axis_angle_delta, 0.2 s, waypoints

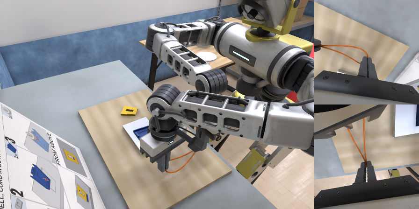R 345 141 57, 0 0 -100, 15 -99 0, 6. L 480 160 59, 1 0 -100, 97 25 0, 2. Base. Camera 667 510 555, -35 -72 -60, -90 44 -1

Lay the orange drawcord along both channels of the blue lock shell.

right position: 1.3 -8.6 1.0; rotation: 0.55 0.70 -0.45 0.6; gripper: 0.7
left position: 1.5 -9.1 1.0; rotation: -0.24 0.36 -0.90 0.6; gripper: 0.0
base: 0.1 0.0 0.0
